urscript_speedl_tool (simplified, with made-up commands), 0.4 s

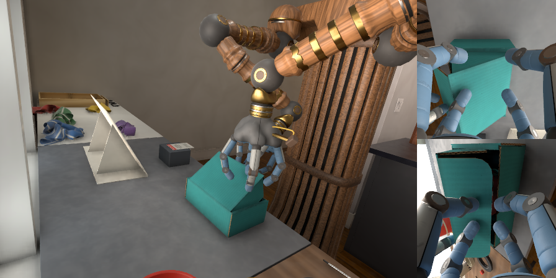R 173 327 790, -58 69 -43, 82 51 -27, 39, tips 0 -29 178, 30 0 179, 0 30 179, -30 0 179. L 151 290 623, 0 100 0, -15 0 -99, 83, tips 0 51 179, 51 0 179, 0 -51 179, -51 0 179. Base. Camera 1323, 3 29 96, 99 -11 0

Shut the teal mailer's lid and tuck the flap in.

right: speedl(in_tool([0.011, 0.010, 0.061, 0.00, 0.00, 0.00]), a=5)
right: rq_move(204)
right: set_thumb([0.000, 0.000, 0.000])
right: set_index([0.000, 0.000, 0.000])
right: set_middle([0.000, 0.000, 0.000])
right: set_ring([0.000, 0.000, 0.000])
left: speedl(in_tool([0.005, -0.006, 0.009, 0.01, 0.00, 0.00]), a=5)
left: rq_move(145)
left: set_thumb([0.000, 0.000, 0.000])
left: set_index([0.000, 0.000, 0.000])
left: set_middle([0.000, 0.000, 0.000])
left: set_ring([0.000, 0.000, 0.000])
set_base([0.000, 0.000, 0.000])
